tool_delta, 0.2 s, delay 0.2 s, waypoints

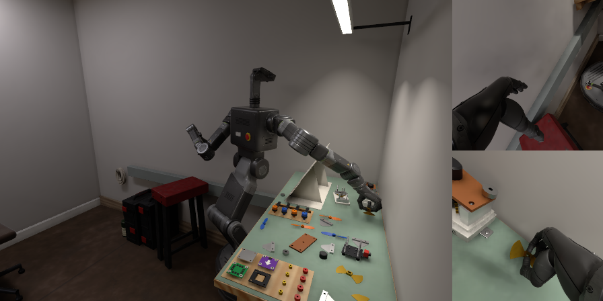R 678 577 1042, 0 100 0, 91 0 -42, 3, tips 18 33 106, 18 58 108, 6 44 66, -10 41 59, -21 40 53. L -166 509 1873, 0 100 0, -84 0 -54, 96, tips 15 12 123, 21 -106 124, 4 -106 125, -13 -107 122, -28 -104 102. Base. Camera 1463, 0 25 97, 100 0 0

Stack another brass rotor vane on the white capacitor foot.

R563467395501501450497t500505498i501495497m500500497r500501498l500501498 L499500501500500500500 B500500500
